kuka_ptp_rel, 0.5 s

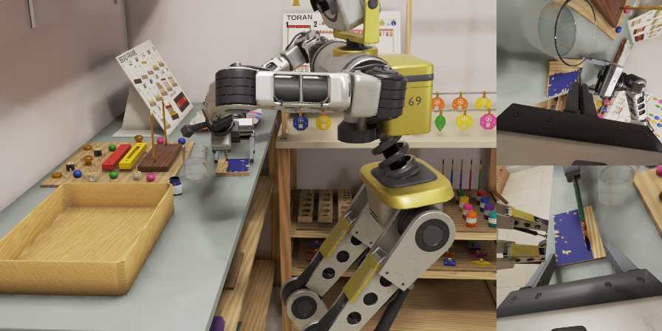R joints 84 98 -113 115 -47 52 -92, 300 -300 17, 13 73 -67, 98 -17 0, 89. L joints 97 5 -111 98 -64 20 64, 336 -201 89, -13 -77 -63, -11 -62 78, 5. Torso joints 317. Base. Camera 506 1539 591, -13 -94 -31, -99 14 -4

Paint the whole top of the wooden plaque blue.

R: GRIP(78.9)
L: PTP_REL {A1 -0.32, A2 4.52, A3 0.17, A4 3.04, A5 0.13, A6 0.86, A7 -2.13}
L: GRIP(0.0)
